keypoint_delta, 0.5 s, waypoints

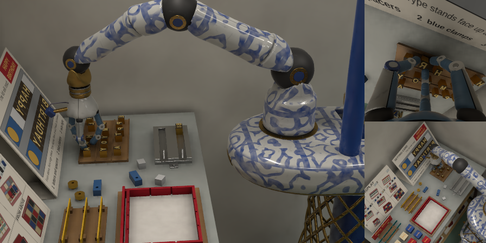R -291 818 1478, 0 100 -1, 8 1 100, 24, tips 0 -20 147, 17 10 146, -17 10 146. Base. Camera 851, -1 46 89, 100 2 0

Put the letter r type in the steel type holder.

R500500500501501519498500481t500507499i495497499m504497499
